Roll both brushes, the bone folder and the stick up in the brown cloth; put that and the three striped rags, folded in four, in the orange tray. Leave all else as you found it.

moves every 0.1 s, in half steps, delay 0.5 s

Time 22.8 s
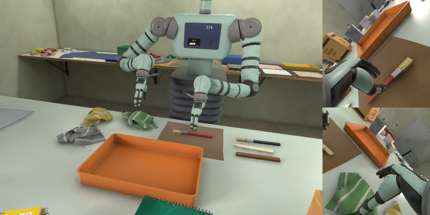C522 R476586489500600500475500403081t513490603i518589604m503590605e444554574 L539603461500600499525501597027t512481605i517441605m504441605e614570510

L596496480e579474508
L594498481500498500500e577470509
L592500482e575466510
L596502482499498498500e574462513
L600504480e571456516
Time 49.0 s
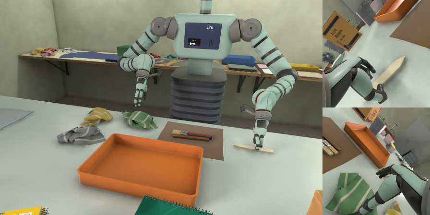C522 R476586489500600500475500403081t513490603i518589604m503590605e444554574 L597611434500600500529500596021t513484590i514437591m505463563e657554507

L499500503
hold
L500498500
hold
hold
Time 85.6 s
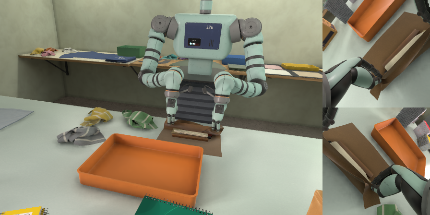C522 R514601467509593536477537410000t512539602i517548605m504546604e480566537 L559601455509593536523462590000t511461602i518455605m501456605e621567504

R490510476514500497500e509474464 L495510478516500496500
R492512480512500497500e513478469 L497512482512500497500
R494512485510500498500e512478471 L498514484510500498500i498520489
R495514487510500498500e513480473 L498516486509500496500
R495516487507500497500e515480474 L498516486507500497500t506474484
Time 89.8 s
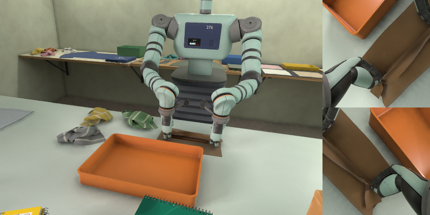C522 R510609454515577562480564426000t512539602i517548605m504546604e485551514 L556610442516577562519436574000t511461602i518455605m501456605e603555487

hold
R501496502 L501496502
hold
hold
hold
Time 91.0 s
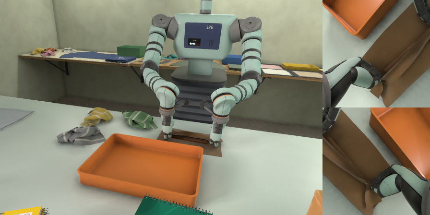C522 R511609453515577562480564426000t512539602i517548605m504546604e485551514 L555609442516577562519436574000t511461602i518455605m501456605e603554487

R498496501t500484502i501508500m500510501 L504496500t502516502i499489500m502489500
R498494501t500482503i500509501m500510502 L502496499t501518502i498487500m501489499
R500494500499500498500i500508501m500507501 L500494500t501515501m501491500
R500494500t500494501 L500494500t500506500i500496500m501495500
R499492498i500501500 L500494500t500501500
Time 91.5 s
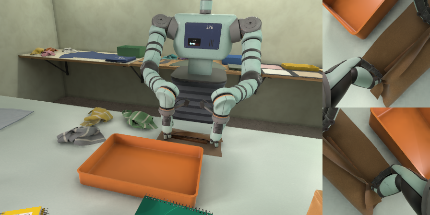C522 R510610453515577562480564426000t513539602i517548605m504547604e485551514 L556609442516577562519436574000t512461603i519455605m502454606e603555487

Ri500499500m500499500 L499494498m500498501
R500494500i500499500m500499500 L499492498m500498501
R499490498498500501500 L499488498498500501500
R499486498496502500500t500497500i500503500m500503500 L499486498496500502500t500504500i500497500m500496500
R499482498492500501500t500492500i500509500m500509500 L499482498493500503500t500509500i500491500m500492500
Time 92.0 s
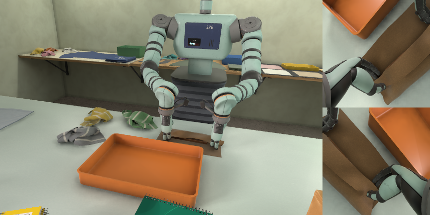C522 R510609453516577562481564425023t513522604i518557605m504557605e485551514 L556609441516577562519436574023t513479604i518443605m504444604e603554487

R498480496490500502500t500487500i500514500m500514500 L499478498488500503500t500513501i500487501m500488500
R498478496488500503500i500511500 L498478496488500503500t500511500
R499478498488500503500 L498478496488500503500
R499482498491500504500 L499482498490500502500
R499486498493500503500e488494498 L499486498494500502500t500501500
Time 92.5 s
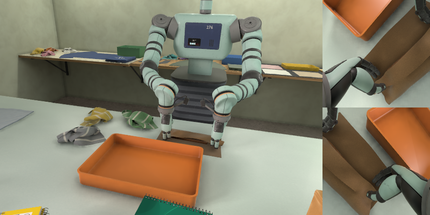C522 R510607452516578560480562424025t513520604i518558605m504558605e484551513 L556607440516578560520438576026t513480604i518441605m504440605e604554486

R500490500e490492496 L500492500496500502500
hold
hold
hold
R502494506495502498500t500495500i500505500m500505500 L500494504495498504500t500506500i500494500m500494500
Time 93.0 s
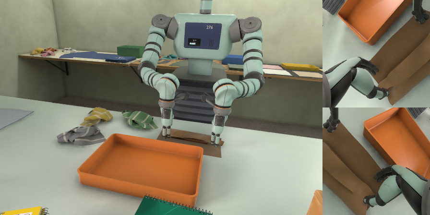C522 R509603450513584552479553418050t513508604i518571605m504571605e481552516 L555602438514584552521446582050t513492604i518430606m504429605e607556487

R503492507488502498500t500489500i500511500m500511500 L499490509490498508500t500511500i500488500m500488500
R505488511481502497500t500486500i500512500m500514500 L499486513485498511500t500514500i500486500m500486500
R503486514477502497500i500510500 L500486515482498514500
R506484515474504495500 L498484516481496517500
R507484517472504494500 L498484516479496517500
R507486517470504495500 L499484518477496518500
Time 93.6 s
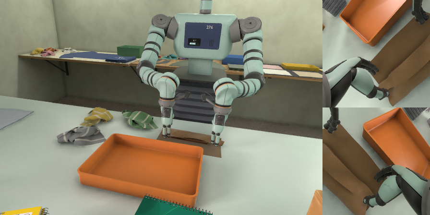C522 R509602450514586550478552417052t513507604i518572605m504572605e479552516 L555602438512586550521449583052t513493605i518428606m504428605e608556488

R507486517472504496500 L497484519477496518500
R508486514474504495500 L498486516478496515500
R505488513477502497500 L497488514482498514500
R505490511483502496500 L498490512487498512500
R503494507488502498500 L499492509490498508500
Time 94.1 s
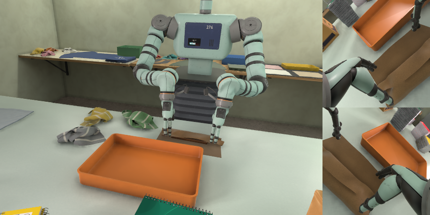C522 R511599452518594529478532408080t513493604i518586605m504586605e473558527 L554599441498594534525467591080t513507604i518414605m504414606e617562496

R502496504
R501496502497500499500
hold
hold
R517500519495500498500t500497499i500503499m500503500 L495502524495500504500t500503499i500497499m500497500
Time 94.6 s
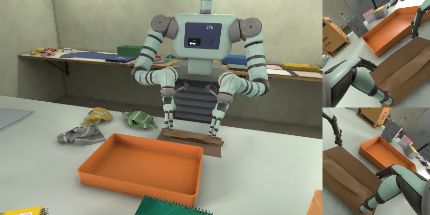C522 R513596455522597506475511404080t513493604i518586605m504586605e470563537 L553596444484597516525488596080t513507604i518414605m504414605e624567504

R533504538491500495500t500496499m500504500 L490506549493500509500t500504499i500496499m500496500
R543510552490500496500i500503499 L491510567492500512500t500503499
R543514556488500496500 L490514571492500512500
R533520554492500497500 L496520564494500507500
R522528547497500497500e500512541 L504528552497500503500e521508541
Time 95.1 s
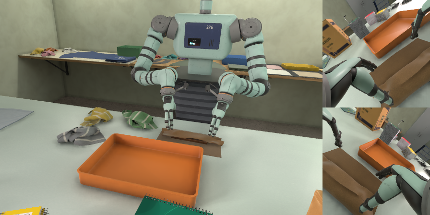C522 R513596455522597503475509404080t513493604i518586605m504586605e469564538 L553595445482597514525491596080t513507604i518414605m504414605e625567505

R513532538e496506532 L507532538e521504530
R508532529 L508532529e514502524
R505518517 L505518517e508500514
hold
hold
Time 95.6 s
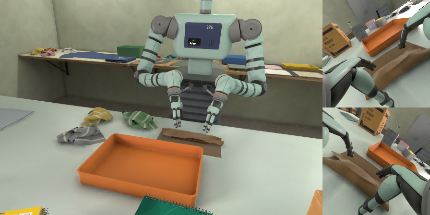C522 R523599468526596494475501403081t513490603i518589604m504589605e472570551 L551599460474596507525500597080t513510603i518411604m504410606e629572520

hold
hold
hold
hold
R499498498 L499500498m499501500
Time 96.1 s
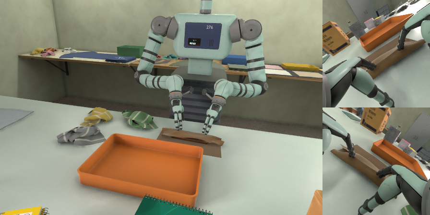C522 R525606474527596494475500403081t513490603i518589604m504589605e472571557 L552606467473596506525501597080t513510603i518411604m504410605e633573526

R498498494 L498500494
R496498491498502501500 L496500491
R497498486 L497500488502500499500
R496498484 L497500486
R494498485 L496500484
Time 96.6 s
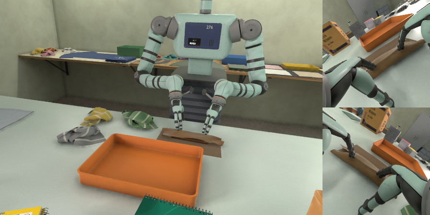C522 R525606474527596494475501403081t513490603i518589604m504589605e472571557 L552606467473596507525500597080t513510603i518411604m504410605e633573526

R496498484 L496502484m499499500
R496498484 L496502484
R496498484 L496502484m499498500
R496498484 L495502483
R496498484 L496502484m499498500
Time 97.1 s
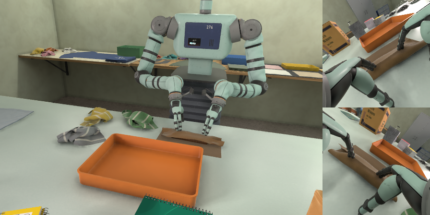C522 R524606470526596493474500403081t513490603i518589604m504589605e472570554 L551606464473596507525500597080t513510603i518411604m503411605e632572523

R496498484 L496502484
R496500484 L496506484m499498500
R496502484 L496508484m499498501
R496504484 L496510484
R496506484 L496512484
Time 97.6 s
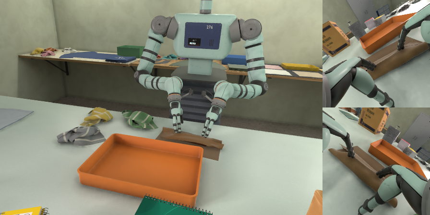C522 R523606466526596493474500403081t513490603i518589604m504589605e472569551 L550606459473596506525501597080t513510603i518411604m504411605e630572520

R496504484 L496514484
R497504486 L498516486m498501501
R496504484 L498518486m497502502
R498504484 L498520486
R497504488e495494487 L497522488m496503502
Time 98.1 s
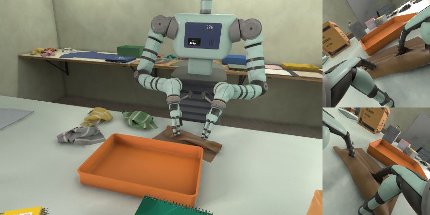C522 R522607461526596493474500403081t513490603i518589604m504589605e472568547 L549606455473596505525502597080t513510603i518411604m504409604e628571516

R498502490e494496492 L499522492
Lm495505503
L501520497m495507503
Lm494507504
R499500498 Lm494509504
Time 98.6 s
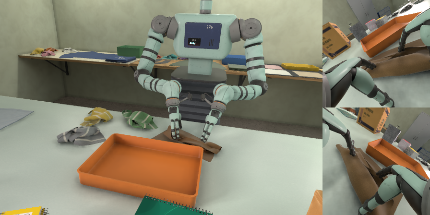C522 R521609458526596493474500403081t513490603i518589604m504589605e473567544 L548607451472596504525504597080t513511603i518411604m506407604e627570514

hold
Lm493510503
Lm493511503
Lm493512503
Lm493513503
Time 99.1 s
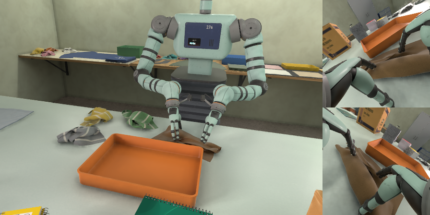C522 R520609457526596493474500403081t513490603i518589604m504589605e472567543 L547607449472596503525505597080t513511603i518411604m506406604e626570513

Lm493514503
hold
Lm498507502
Lm498503501
hold
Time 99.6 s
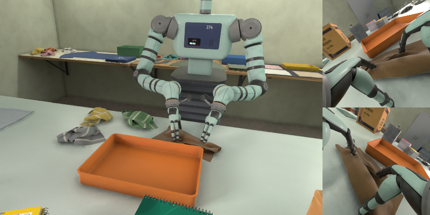C522 R520609457526596493474500403081t513490603i518589604m504589605e472567543 L547607449472596502525505597080t513511603i518411604m505406604e626570513

Lm500501501
Lm499500500
Lm502499500
Lm501500500
Lm502499500
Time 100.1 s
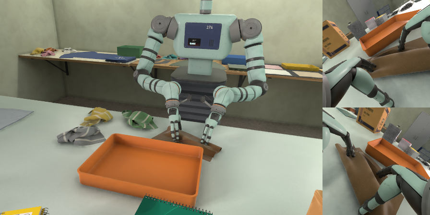C522 R520610456526596493474500403081t513489603i518589604m504589605e472567543 L547609449473596505525502597080t513510603i518411604m500415606e626570513

Lm502500500
Li499501500m502500500
hold
hold
hold
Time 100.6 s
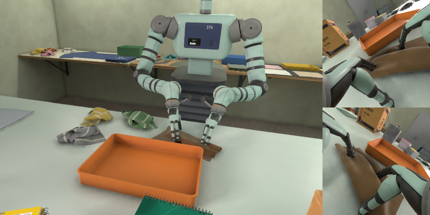C522 R520610456526596493474500403081t513489603i518589604m504589605e472567543 L547609449473596506525501597080t513510603i518410604m501412606e626570513

Li501496499
Li501495498m500500499
Li501494498
hold
hold
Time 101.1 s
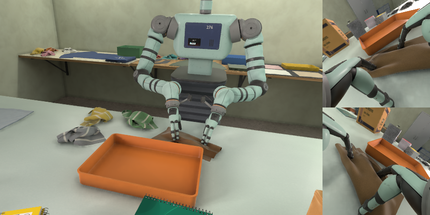C522 R520610456526596493474500403081t513489603i518589604m504589605e472567543 L548610449473596507525500597080t513510603i517414605m503411606e626570513

Li500497499
hold
Li500499500
hold
Li500501500
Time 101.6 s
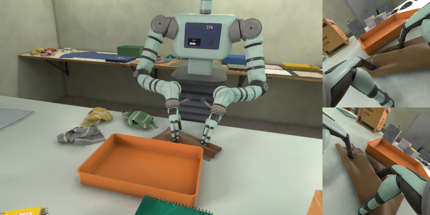C522 R520610456526596493474500403081t513489603i518589604m504589605e472567543 L547610449473596507525500597080t513510603i518411604m504411605e626570512

Lm500500501
Li500502501
hold
L501498502i500502501
L499492503i500502501
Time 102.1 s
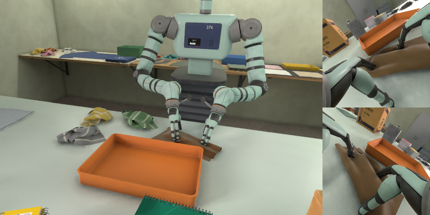C522 R520610456526596493474500403081t513489603i518589604m504589605e472567543 L547610449473596507525500597080t513511603i518408603m504410605e626570512

L500488504
L500486504
L502488506
L503490507
L503492512
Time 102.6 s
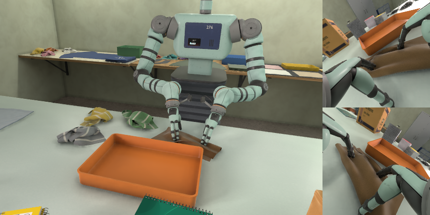C522 R520610456526596493474500403081t513489603i518589604m504590605e472567543 L547610449473596507525500597080t513511603i518410604m504410606e626570513

L504496516e509500505
L506498519e510500509
L508496525e511504515
L510496529e510506520
L508498531e511506521
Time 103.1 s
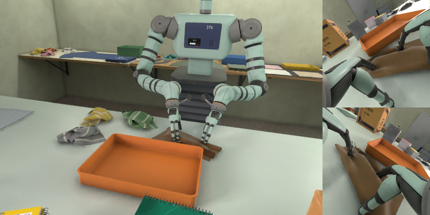C522 R520610456526596493474500403081t513489603i518589604m504590605e472567543 L548607450473596507525500597080t513511603i518411604m504410606e626570513

L508496531e511504521
L510498530e512502523
L510498529e511502521
L508498529e510502520
L505498524
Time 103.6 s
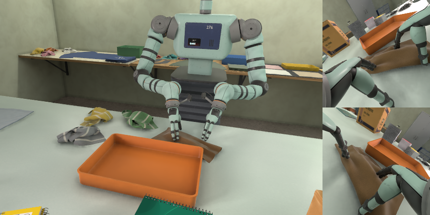C522 R520610456526596493474500403081t513489603i518589604m504590605e472567543 L550607456473596507525500597080t513510603i518411604m504410606e629571517

L505498517
L505498511
hold
hold
hold
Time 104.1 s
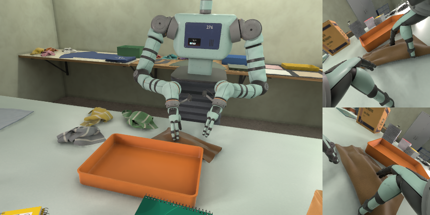C522 R520610456526596493474500403081t513489603i518589604m504590605e472567543 L552607464473596507525500597080t513510603i518411604m504410606e632572523

hold
R501496502500502500500 L498490496499502498500
R501496502500504500500 L498482490499506498500
R501496502500506500500 L497478482499510498500
R499496503500508500500 L494476474498512496500
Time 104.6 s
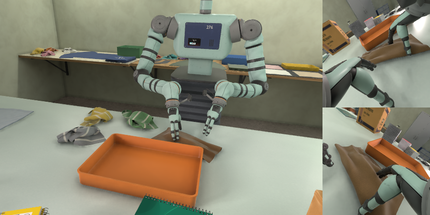C522 R520610456526596493474500403081t513489603i518589604m504590605e472567543 L553607466473596507525500597080t513510603i518411604m504410606e633572525

R498496501501510502500 L492480471498514496500
R498496501501514502500 L491486467499516498500
R499496503501518502500 L488492460499520498500
R499496503500522504500 L480496452498524496500
R497498503500528506500 L475500443498526496500
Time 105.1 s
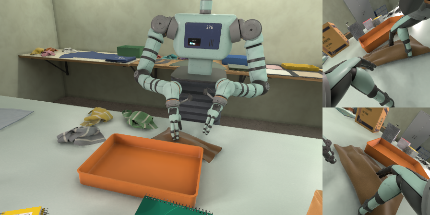C522 R520609456526596492472500404081t513489603i518589604m504590605e473567544 L552604464475596508529500596080t513510603i518411604m504410606e633571522

R495498504502532506500e532508498 L470500437497528499500
R497498503500532504500e521502489 L470500437498528501500
R496498502500528504500 L473500444497524499500
R499498503502520504500 L480500463497516499500
R500498504502512504500 L487500479498510501500
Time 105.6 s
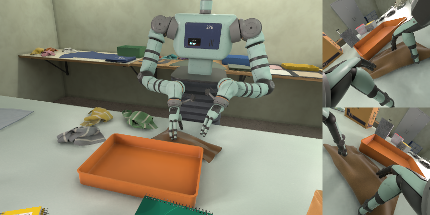C522 R520609456523597489458500409081t513489603i518589604m504590605e479570545 L549602453480597511546499589080t513510603i518411604m504410606e632567507

R500498504499506503500 L494504492
R499498503 L498508501498502501500
L499510503
R500500500 L501512502
L501514502
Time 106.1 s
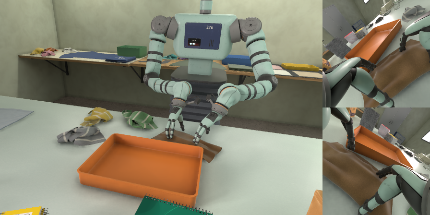C522 R518609456516598485435499424081t513489603i518589604m504590605e487571545 L542603437484598514565500576080t513510603i518411604m504410606e625558491

L499514503
R499500503 L499512503498500501500
L501510502
L501508502
R501498502 L499504503
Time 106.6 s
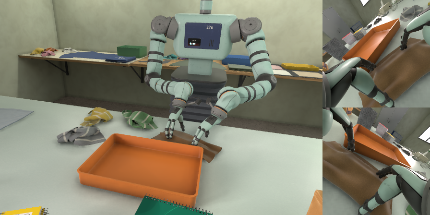C522 R518610456514598485433498425081t513489603i518589604m504590605e488572545 L541606436484598514567501574080t513510603i518411604m504410606e623558491

L499502503
Lm500501500
hold
L501496502
hold
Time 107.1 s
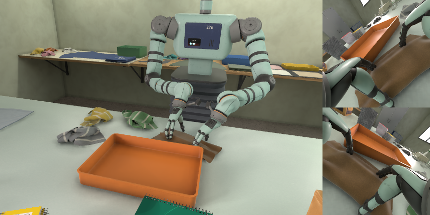C522 R518610456514598484434498425081t513489603i518589604m504590605e488572545 L541610436484598513567501574080t513510603i518411604m504410606e622559492

hold
hold
hold
hold
hold
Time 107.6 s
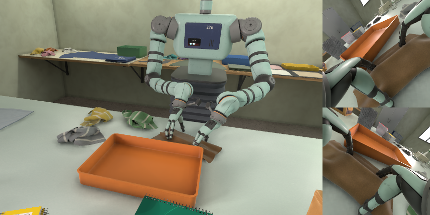C522 R518610456514598485434498425081t513489603i518589604m504590605e488572545 L541610436484598513567501574080t513510603i518411604m504410605e622559492

hold
hold
hold
hold
hold
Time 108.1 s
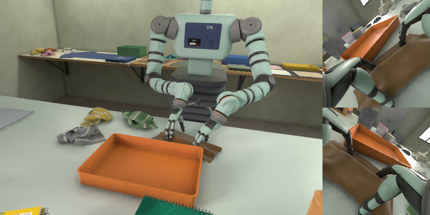C522 R518610456514598485434498425081t513489603i518589604m504590605e488572545 L541610436484598513567501575080t513510603i518411604m504410605e622559492

hold
hold
hold
hold
hold
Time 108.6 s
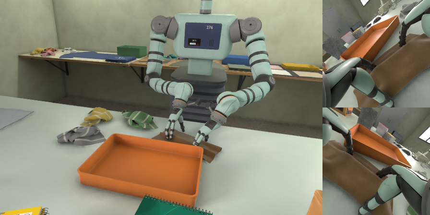C522 R518610456514598485434498425081t513489603i518589604m504590605e488572545 L541610436484598513567501575080t513510603i518411604m504410605e622559492

hold
hold
hold
hold
hold
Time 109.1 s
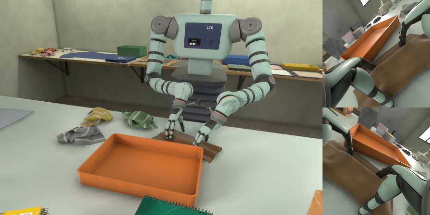C522 R518610456514598485434498425081t513489603i518589604m504590605e488572545 L541610436484598513567501575080t513510603i518411604m504410605e622559492

hold
hold
hold
hold
hold
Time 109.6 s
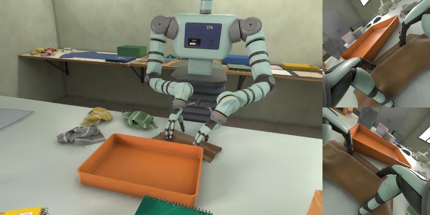C522 R518610456514598485434498425081t513489603i518589604m504590605e488572545 L541610436484598513567501575080t513510603i518411604m504410605e622559492

hold
Rt500501500i500498500m500498500 L501498502499500503500t500494502i500502501m500502500
R499498503498500501500t500505501i500495501m500495500 L500498504497500503500t500492501i500505501m500505500
R499498503497500503500t500505501i500495501m500495500 L500496504497500503500
R499498503497500503500t500507501i500494501m500495500 L501496502497500503500t500496500i500505500m500505500
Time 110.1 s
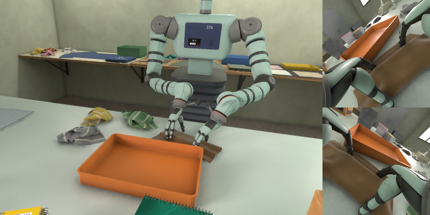C522 R518610456514598485434498425081t513489603i518589604m504590605e488572545 L541610436484598513567501575080t513510603i518411604m504410605e622559492

Rt500503500i500498500m500499500 L501496502496500502500m500505500
R501498502498502501500t500506501i500496500m500498500 Lt500498500i500501500m500501500
Rt500510501i500494501m500496500 L499498503498500501500t500492501i500503501m500501500
Rt500512501i500492501m500495500 Lt500488501i500507501m500503500
Rt500510501i500493501m500496501 Lt500488501
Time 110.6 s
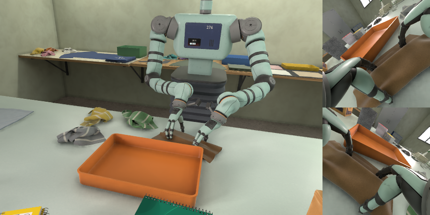C522 R518610456513598483434496425080t513493604i518585605m504586605e488572545 L541610436482598512567504574075t513503605i518416605m504414605e623559493

Rt500507500i500494500m500496500 Lt500491500i500506500m500504500
Rt500506500 Lt500493499i500505500m500504500
Lt500494499
R499498503499500503500t500507499i500494500m500498500 Lt500493499i500506500m500504500
Lt500492499i500508500m500504500
